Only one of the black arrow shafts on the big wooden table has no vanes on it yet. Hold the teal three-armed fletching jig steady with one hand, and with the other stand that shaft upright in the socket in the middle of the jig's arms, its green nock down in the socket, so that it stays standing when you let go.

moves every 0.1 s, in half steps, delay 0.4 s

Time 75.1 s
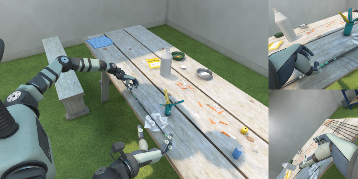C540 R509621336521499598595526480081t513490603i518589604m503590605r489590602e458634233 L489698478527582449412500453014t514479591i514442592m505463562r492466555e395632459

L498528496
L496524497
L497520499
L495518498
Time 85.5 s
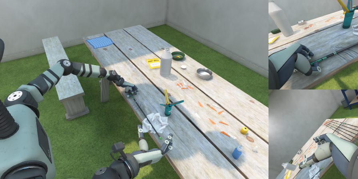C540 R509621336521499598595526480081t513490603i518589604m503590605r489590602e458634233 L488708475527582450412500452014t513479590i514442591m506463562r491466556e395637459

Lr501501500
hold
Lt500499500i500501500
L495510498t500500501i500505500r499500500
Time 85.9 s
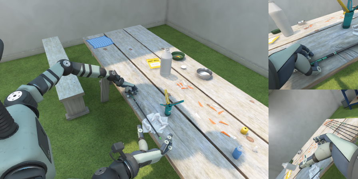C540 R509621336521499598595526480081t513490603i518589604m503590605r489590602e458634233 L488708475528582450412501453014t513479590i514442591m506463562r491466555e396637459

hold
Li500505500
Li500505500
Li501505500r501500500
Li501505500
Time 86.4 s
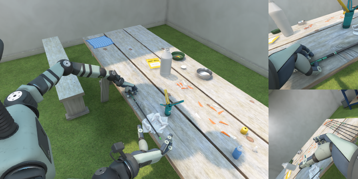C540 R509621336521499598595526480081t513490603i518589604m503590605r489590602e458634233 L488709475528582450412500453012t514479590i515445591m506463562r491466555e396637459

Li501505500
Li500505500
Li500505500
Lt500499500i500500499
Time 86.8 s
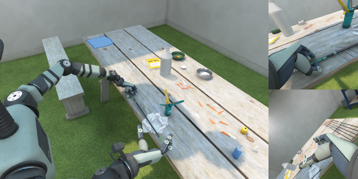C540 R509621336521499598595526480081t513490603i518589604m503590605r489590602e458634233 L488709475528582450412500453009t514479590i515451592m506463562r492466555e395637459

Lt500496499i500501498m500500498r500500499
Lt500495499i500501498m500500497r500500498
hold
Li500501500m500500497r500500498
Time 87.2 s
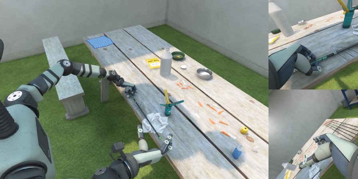C540 R509621336521499598595526480081t513490603i518589604m503590605r489590602e458634233 L488709475528582450412500453007t514479590i516456592m506463562r492466555e395637459

Lm500500497r499500498
Lr499500498
Lm500500497r500500498
Lt500497499i500503500r500500498
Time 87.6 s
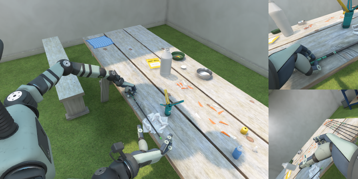C540 R509621336521499598595526480081t513490603i518589604m503590605r489590602e458634233 L487709475527582450412501453003t515476591i516457590m506463559r492464553e395637459

Lt500497499m500500498
Lt500497499m500500498
Lt500497499i501503499r500501499
hold
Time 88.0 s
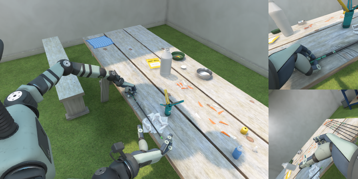C540 R509621336521499598595526480081t513490603i518589604m503590605r489590602e458634233 L487709475528582450412500453002t515474590i516458590m506463556r491464549e395637459

hold
Li500503498
Lt499497499
hold
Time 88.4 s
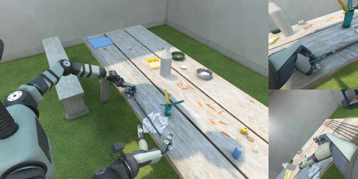C540 R509621336521499598595526480081t513490603i518589604m503590605r489590602e458634233 L487709475528582450412500452000t516474590i517458591m506463554r491464548e395637459

hold
hold
hold
hold
hold
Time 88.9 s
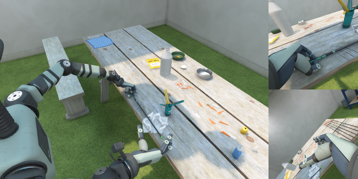C540 R509621336521499598595526480081t513490603i518589604m503590605r489590602e458634233 L487709475528582450412500452000t515473590i516458591m506463554r491464548e395637459

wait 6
L496494497
L496480497
L500462500
L501450502t500499499i501502498m500500501
L501454502t500499500i500502499m500500502r500500501
L503464501r500500502
L502480499m500500502
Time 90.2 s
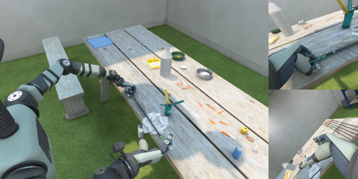C540 R509621336521499598595526480081t513490603i518589604m503590605r489590602e458634233 L487706475527582449412500452000t515473590i516458591m506463554r491465548e394634459

Lt500497499i501504498r500501502
hold
hold
hold
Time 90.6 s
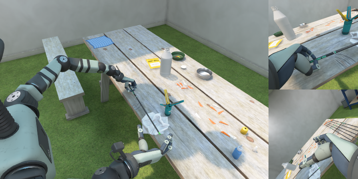C540 R509621336521499598595526480081t513490603i518589604m503590605r489590602e458634233 L488698475528582450412500452001t515474591i516458591m506463556r491465549e393630459

hold
L501516502500496500500
L506534504500494500500
L506542504502494499500
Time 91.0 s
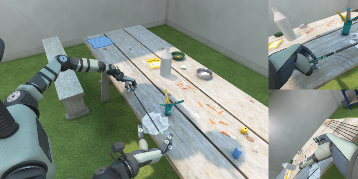C540 R509621336521499598595526480081t513490603i518589604m503590605r489590602e458634233 L488697475528582449412500452000t514474591i517458591m506463557r491466551e393630459

L504538505502494499500
L503530501500496500500
L500522500
hold
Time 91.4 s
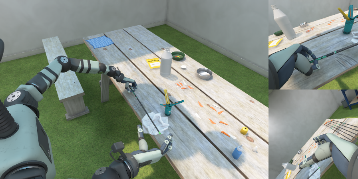C540 R509621336521499598595526480081t513490603i518589604m503590605r489590602e458634233 L489702476529582450414500450000t514474591i517458591m506463557r491466551e396634459

L497502499
Lt501496499i500504497
hold
Lt501495498i501505496m500500499r500499499
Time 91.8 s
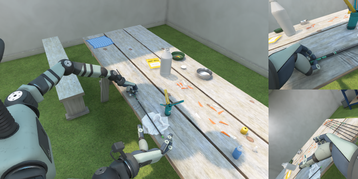C540 R509621336521499598595526480081t513490603i518589604m503590605r489590602e458634233 L490708476530582451415500448000t514474591i517458591m506463557r491466550e397637458

Li501504497
Lt500498500i500502499
Lt500501500i500500501m500500501r500501501
Li500499500m500500501r500501501
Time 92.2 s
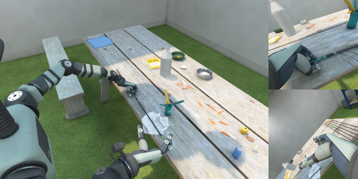C540 R509621336521499598595526480081t513490603i518589604m503590605r489590602e458634233 L490708476530582451415500448001t514474591i516458591m506463557r491465550e397637458

Lt500501500
Lt500501500i500498500
Lt500503500i499497501
Lt500507500i499493500m500500501r500500502
Lt500505500i499490500m500501503r500501503
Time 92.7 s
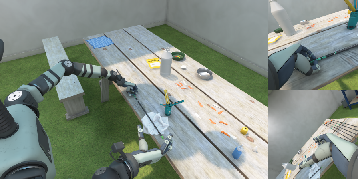C540 R509621336521499598595526480081t513490603i518589604m503590605r489590602e458634233 L490708476530582451415500448002t514475591i516458592m506463557r491465550e397637458

Lt500501500m500500504r500501505
L497502499t500497500m499500504r500501506
L497504499501500502500t500496500
L496506497504500503500t500496500r500500505e501506502
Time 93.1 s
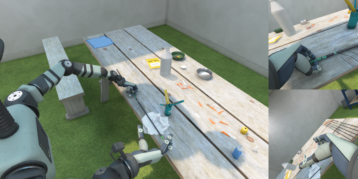C540 R509621336521499598595526480081t513490603i518589604m503590605r489590602e458634233 L490708476530582452415500448009t515480591i515453592m506463557r491465550e397637458

L496510497506500504500t500497500m500500501
L496512497506500504500
Lt500498500
L496510497499500503500
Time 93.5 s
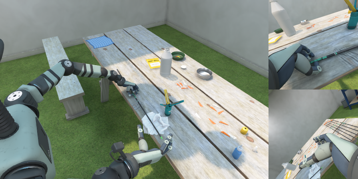C540 R509621336521499598595526480081t513490603i518589604m503590605r489590602e458634233 L490708477529583453415501448010t514478591i515446592m505463562r491467554e397637458

Lt500497499
hold
hold
Lt500497499
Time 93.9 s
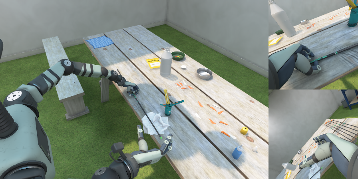C540 R509621336521499598595526480081t513490603i518589604m503590605r489590602e458634233 L490708477528585456415501448009t515476591i515446592m505463562r492467555e398636458

hold
L496508497t499501499i499497500
L496500497t499503500i499496500r501500503
L496490497
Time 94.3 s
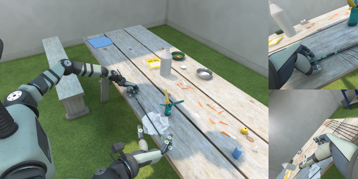C540 R509621336521499598595526480081t513490603i518589604m503590605r489590602e458633233 L490708477528586456415501448008t515475591i515446592m505463562r492466556e398636458

L496484497496504497500t500503500r500500502
L495482498494508496500r500500499
L493488499493512494500r499500498
L493496499494514496500r500500497
L496504500495508498500
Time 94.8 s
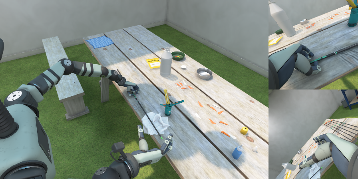C540 R509621336521499598595526480081t513490603i518589604m503590605r489590602e458634233 L490707476527585455414500448012t514478591i514443592m505463562r492466558e397635458

L499508498r500500499
L496512497
L497512499
L497514499
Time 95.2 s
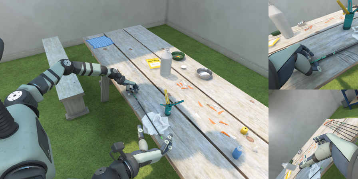C540 R509621336521499598595526480081t513490603i518589604m503590605r489590602e458634233 L489706476525582449410500456014t514479590i514442592m505463562r492466556e397637458

L497514499
hold
Lr500500502
Lr500500503
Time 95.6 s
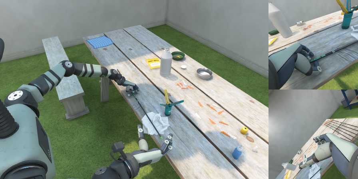C540 R509621336521499598595526480081t513490603i518589604m503590605r489590602e458634233 L489708476526582449410501456014t514479590i514442592m505463562r492466555e398639458

hold
L495510498
Lr499500504
hold
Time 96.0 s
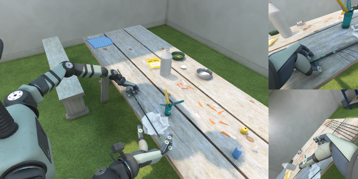C540 R509621336521499598595526480081t513490603i518589604m503590605r489590602e458634233 L490708476526582449410501456014t514479590i514442592m505463562r492466553e398639458

Li500501499
L495508498t501497500i501504500r500500502
L495504498i501505500
L495502498t500500501
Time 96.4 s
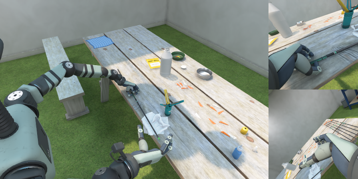C540 R509621336521499598595526480081t513490603i518589604m503590605r489590602e458633233 L490708476526582449410501456014t514479590i514442592m505463562r492467554e398639458

L496504497i500505500
L496506497i500505500
L496508497i501505500
L496510497t500500499i501505500
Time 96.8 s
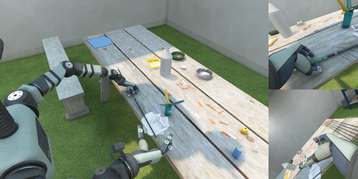C540 R509621336521499598595526480081t513490603i518589604m503590605r489590602e458634233 L489708476525582449410500456011t514479591i515446592m505463562r491466555e398639458

Li501505500
Li500505500r500500501
Lt500498500i500501499
Lt500495499i500502498m500500498r500500499
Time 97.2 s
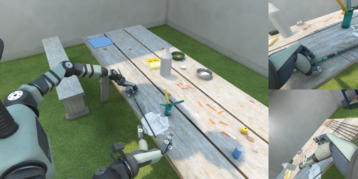C540 R509621336521499598595526480081t513490603i518589604m503590605r489590602e458634233 L489708476526582449410501456009t514479591i516451592m505463562r492466555e398639458

Lm500500497r500500498
Lr500500498
Lm500500497r500500498
Lm500500497r500499498
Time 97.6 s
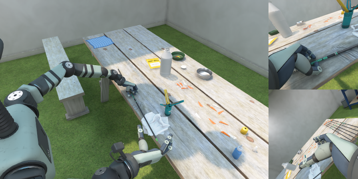C540 R509621336521499598595526480081t513490603i518589604m503590605r489590602e458634233 L489709476525582449410500456007t515479591i516456591m505463562r492466554e398639458

Lr500499498
Lt500496499i501502500m500500497r500499498
hold
Li500502499m500500498
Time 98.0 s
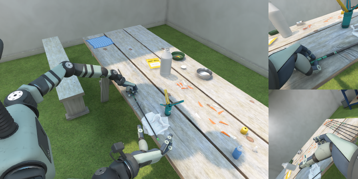C540 R509621336521499598595526480081t513490603i518589604m503590605r489590602e458633233 L489709476525582449410500456003t515476590i516457590m505463559r492465551e398639458

Lt500497499i500503499m500499498
hold
hold
hold
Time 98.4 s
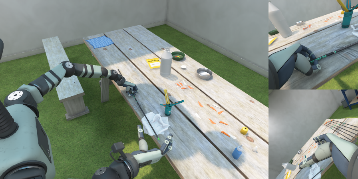C540 R509621336521499598595526480081t513490603i518589604m503590605r489590602e458633233 L489709476525582449410500456001t515474590i517458590m505463555r491464549e398639458

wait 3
R498496501 L497504499
R498484501e501486502 L497492499e502492499
R498468501e501470502 L497474499500500500500e500474500
R497456499e501458502 L497456499t499498499e500462500
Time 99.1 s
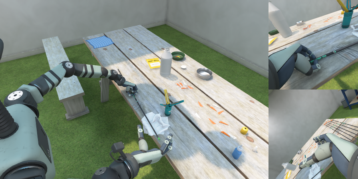C540 R509621336521499598595526480081t513490603i518589604m503590605r489590602e458634233 L489709476525582449410500456001t515474590i516458591m505462554r491464549e398639458

R496454497e501456502 L496450497t499500500i500502499m500501501r500501500e500460500
R496460497e500460500 L498458496m500501502r500501501e502464499
R497474499e499470498 L499474498e507474497
L498490501t500497499i501504498m500500502r500501502
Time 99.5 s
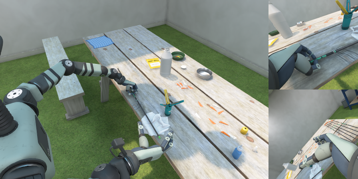C540 R509615336521499598595526480081t513490603i518589604m503590605r489590602e459628233 L489704476525582449410500456001t515473590i516458591m505462554r492464549e398634458

hold
hold
hold
hold
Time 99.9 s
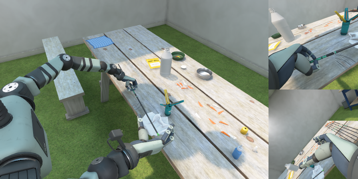C540 R509609336521499598595526480081t513490603i518589604m503590605r489590602e458622233 L489698476525582449410500456001t515474590i516458591m505463556r492465550e398628458

L503510501500492500500
L508522503500482500500
L510532502500480500500
L510536502500482500500
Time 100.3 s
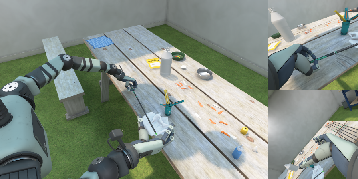C540 R509609336521499598595526480081t513490603i518589604m503590605r489590602e458622233 L489698476525582449410500456000t515474591i517458592m505463556r492465551e398628458

L505532502
L500526500500496500500
L497514499
hold
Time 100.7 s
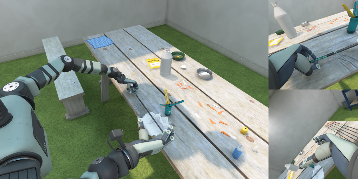C540 R509609336521499598595526480081t513490603i518589604m503590605r489590602e458622233 L491705477532582452417500445000t515474591i517458592m505463556r492465551e399632457

L497500499
Li500504497
hold
hold
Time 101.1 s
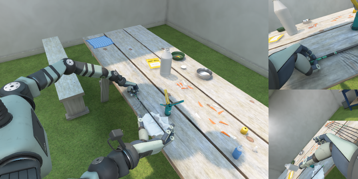C540 R509609336521499598595526480081t513490603i518589604m503590605r489590602e458622233 L492708477532582453418500443000t515474591i517458592m505463556r492465551e400634456

Lt500499500i500502499
L497498499t500501500i501500500
Li500499500
Lt500501500
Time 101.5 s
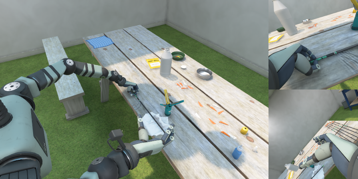C540 R509609336521499598595526480081t513490603i518589604m503590605r489590602e458622233 L492708477532582453418500443001t515474591i516458592m505463556r492465551e400634456

Lt500501500i500498501
Lt500502500i500498501
Lt500505499i500493500m500500501r500500501
Lt499507500i498487500m500500503r500500502
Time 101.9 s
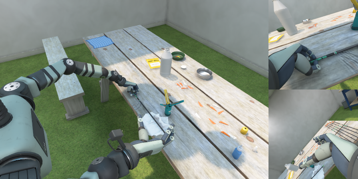C540 R509609336521499598595526480081t513490603i518589604m503590605r489590602e458622233 L492708477532582453418500443002t515475591i516458592m505463556r492465551e400634456

Lt499507500i498487499m500500504r500501504
L499498498t499503500m500500504r500501504
Lt500499500m500500503r500501504
Lr500500504
